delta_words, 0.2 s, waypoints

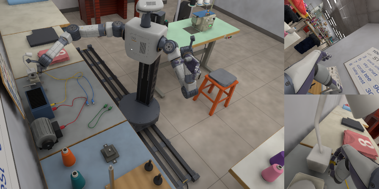R -725 1016 1169, -30 94 -15, -46 0 89, 0, tips 16 35 106, 19 56 108, 6 45 63, -10 43 56, -22 42 51. L 268 583 788, -66 -13 -74, -74 -1 67, 96, tips 15 12 123, 21 -106 124, 4 -106 125, -13 -107 122, -28 -104 102. Base. Camera 1851, 6 71 70, 100 -8 0

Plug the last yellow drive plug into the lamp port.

R right 1 tipaway 0 close 1t501502498i501498499m500500500r500500500l500500500 L left 1 near 1 tipaway 0 B500500500
